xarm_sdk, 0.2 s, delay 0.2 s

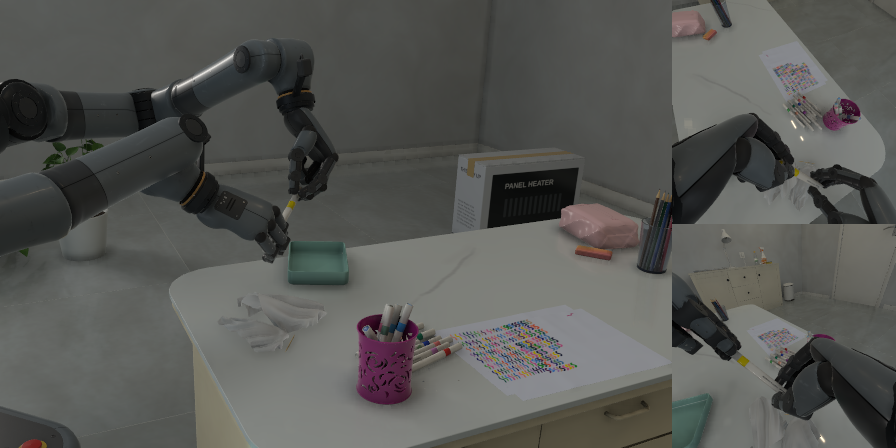R 516 290 172, 6 66 -75, 99 -13 -3, 7, tips 17 33 124, 24 57 125, 6 56 125, -13 51 121. L 530 365 238, -13 -66 -74, -68 -49 55, 0, tips 17 -40 123, 24 -53 124, 6 -56 125, -14 -43 57. Camera 955 -645 557, -32 89 -33, 94 34 3
right.set_servo_cartesian([515.6, 290.2, 172.2, -177.7, -41.3, 81.1])
right.set_gripper_position(62)
right.move_thumb(16.8, 32.7, 123.9)
right.move_index(24.3, 56.6, 125.1)
right.move_middle(5.6, 55.8, 125.4)
right.move_ring(-13.0, 51.5, 121.4)
left.set_servo_cartesian([530.0, 364.9, 238.1, 143.7, -22.6, -38.4])
left.set_gripper_position(0)
left.move_thumb(17.5, -39.7, 123.1)
left.move_index(24.0, -53.1, 123.8)
left.move_middle(5.6, -56.1, 124.7)
left.move_ring(-13.6, -43.0, 56.5)

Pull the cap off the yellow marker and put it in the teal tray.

right.set_gripper_position(0)
right.move_thumb(18.8, 52.7, 116.9)
right.move_index(23.3, 48.6, 121.1)
right.move_middle(5.6, 52.7, 122.8)
right.move_ring(-12.5, 51.3, 121.4)
left.set_servo_cartesian([530.2, 367.0, 239.9, 143.7, -22.6, -38.4])
left.move_thumb(18.4, -53.8, 118.1)
left.move_index(24.1, -47.3, 121.6)
left.move_middle(5.6, -46.7, 120.4)
left.move_ring(-13.5, -43.1, 56.5)
